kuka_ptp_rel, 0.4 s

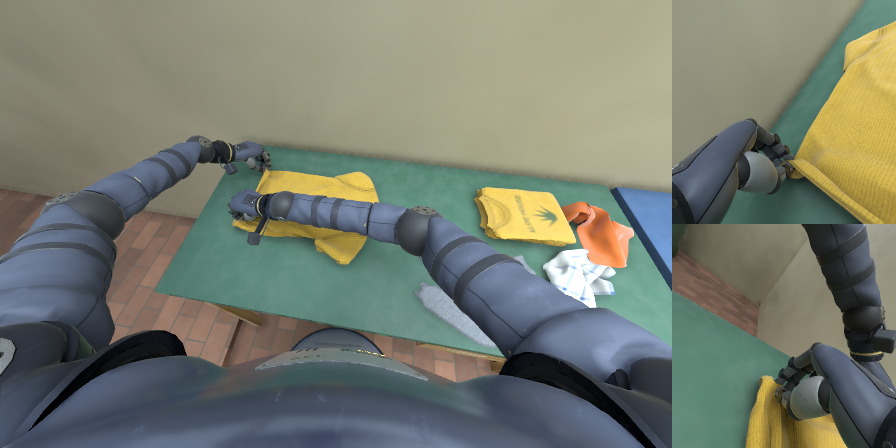R joints 57 -10 -91 62 43 -20 18, 483 309 835, 14 37 -92, 33 86 40, 0, tips 15 45 122, 21 58 125, 4 55 124, -13 51 122, -28 54 109. L joints 62 42 -77 52 123 -35 -61, 696 290 834, 18 -16 -97, -73 64 -25, 0, tips 16 -46 122, 22 -57 126, 4 -55 124, -12 -50 122, -28 -53 110. Torso joints 712. Base. Head 3 58. Camera 119 4 1409, 53 3 -85, 5 -100 0

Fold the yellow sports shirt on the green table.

R: PTP_REL {A1 -3.88, A2 -1.26, A3 1.66, A4 -3.45, A5 -4.48, A6 5.54, A7 -0.11}
L: PTP_REL {A1 -1.50, A2 -0.46, A3 1.74, A4 -2.57, A5 1.03, A6 -0.53, A7 -2.47}
